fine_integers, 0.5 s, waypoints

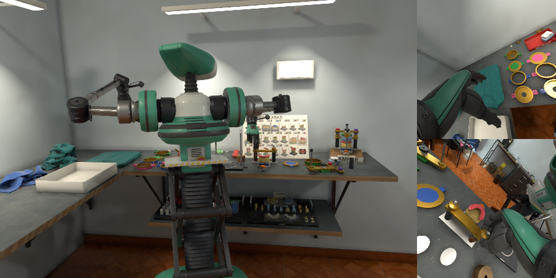R 363 -408 107, 0 1 -100, -99 16 0, 17, tips 14 31 124, 24 64 126, 6 63 125, -10 43 56, -22 42 51. L 398 333 336, 0 1 -100, -100 -1 0, 96, tips 15 12 123, 21 -106 124, 4 -106 125, -13 -107 122, -28 -104 102. Base. Camera -1461 141 523, 97 -14 -19, -15 -99 -3
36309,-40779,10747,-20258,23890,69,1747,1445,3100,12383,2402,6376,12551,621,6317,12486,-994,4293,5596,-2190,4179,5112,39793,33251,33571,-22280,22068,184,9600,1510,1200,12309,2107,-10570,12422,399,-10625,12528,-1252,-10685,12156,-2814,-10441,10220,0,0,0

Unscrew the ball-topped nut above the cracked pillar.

36319,-40786,10896,-18718,25126,58,1951,1445,2996,12367,2400,6473,12549,608,6431,12476,-1004,4317,5573,-2155,4184,5125,39801,33212,33516,-22222,22214,5,9600,1510,1200,12309,2107,-10570,12422,400,-10625,12528,-1252,-10685,12156,-2814,-10441,10220,6,54,2
